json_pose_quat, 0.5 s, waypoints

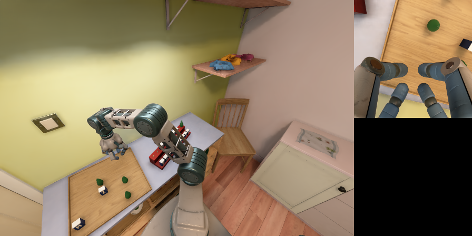R 557 114 971, 0 0 -100, 47 88 -1, 29, tips 0 -24 157, 24 0 158, 0 24 157, -24 0 157. Base. Camera 7 108 1577, 61 -50 -62, -64 -77 0
{"arm": {"position": [0.557, 0.114, 0.971], "rotation": [0.001, -0.241, -0.970, 0.003], "gripper": 0.029, "thumb": [0.000, -0.024, 0.157], "index": [0.024, 0.000, 0.158], "middle": [0.000, 0.024, 0.157], "ring": [-0.024, 0.000, 0.157]}, "base": [0.000, 0.000, 0.000]}

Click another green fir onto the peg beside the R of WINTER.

{"arm": {"position": [0.551, 0.247, 0.918], "rotation": [0.001, -0.240, -0.971, -0.004], "gripper": 0.030, "thumb": [0.000, -0.023, 0.157], "index": [0.023, 0.000, 0.157], "middle": [0.000, 0.023, 0.157], "ring": [-0.023, 0.000, 0.157]}}
